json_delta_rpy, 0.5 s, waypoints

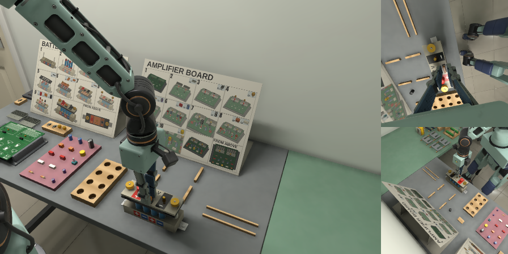R 360 55 109, 0 0 -100, -94 -34 0, 16. Base. Camera 81 -350 675, 58 55 -59, 70 -72 2

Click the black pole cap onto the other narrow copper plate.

{"arm": {"position": {"x": 14.1, "y": 16.9, "z": 20.4}, "grip": 0.20}}
